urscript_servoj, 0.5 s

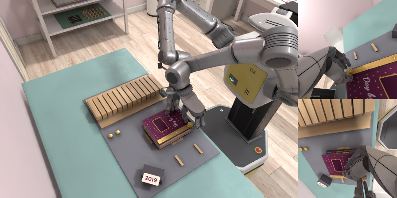R joints 125 54 -114 114 -83 23 35, 579 28 84, 62 76 -18, -12 -14 -98, 0, tips 17 39 134, 17 63 135, 7 47 80, -11 43 71. L joints 141 32 -125 106 140 -88 173, 522 118 69, 0 0 -100, 34 -94 0, 26, tips 15 -29 134, 26 -72 135, 7 -72 135, -11 -44 71. Torso joints 420. Base. Camera 935 541 853, -30 -59 -75, -89 45 1
servoj([2.1848, 0.9503, -1.9909, 1.9826, -1.4573, 0.4072, 0.6097]) # right
rq_move(255) # right
set_thumb([0.017, 0.039, 0.134]) # right
set_index([0.017, 0.063, 0.135]) # right
set_middle([0.007, 0.047, 0.080]) # right
set_ring([-0.011, 0.043, 0.071]) # right
servoj([2.4636, 0.5589, -2.1737, 1.8579, 2.4477, -1.5296, 3.0203]) # left
rq_move(190) # left
set_thumb([0.015, -0.029, 0.134]) # left
set_index([0.026, -0.072, 0.135]) # left
set_middle([0.007, -0.072, 0.135]) # left
set_ring([-0.011, -0.044, 0.071]) # left
set_torso([0.420])
set_base([0.000, 0.000, 0.0000])

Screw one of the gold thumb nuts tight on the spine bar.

servoj([2.1880, 0.9462, -2.0007, 1.9876, -1.4901, 0.3931, 0.6411]) # right
rq_move(250) # right
set_thumb([0.016, 0.039, 0.134]) # right
set_middle([0.006, 0.051, 0.083]) # right
servoj([2.4628, 0.5584, -2.1736, 1.8566, 2.4467, -1.5313, 3.0180]) # left
rq_move(222) # left
set_thumb([0.016, -0.035, 0.134]) # left
set_index([0.026, -0.063, 0.135]) # left
set_middle([0.007, -0.065, 0.135]) # left
set_base([0.000, 0.000, -0.0002])
